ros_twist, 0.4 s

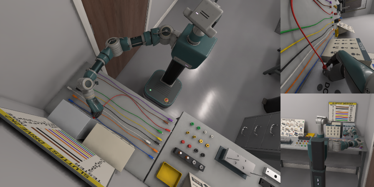R 717 -267 67, 68 5 -73, -8 100 0, 0, tips 17 38 123, 17 58 125, 7 45 62, -10 43 56, -22 42 51. Base. Camera 704 -1 1003, -28 -11 -95, -55 84 6

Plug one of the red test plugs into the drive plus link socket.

twist: {linear: {x: -0.013, y: -0.001, z: -0.002}, angular: {x: 0.00, y: 0.00, z: 0.00}}
gripper: {position: 0.000}
thumb: {thumb_x: 0.000, thumb_y: 0.000, thumb_z: 0.000}
index: {index_x: 0.000, index_y: 0.000, index_z: 0.000}
middle: {middle_x: 0.000, middle_y: 0.000, middle_z: 0.000}
ring: {ring_x: 0.000, ring_y: 0.000, ring_z: 0.000}
little: {little_x: 0.000, little_y: 0.000, little_z: 0.000}
cmd_vel: {linear: {x: 0.001, y: 0.000}, angular: {z: 0.002}}
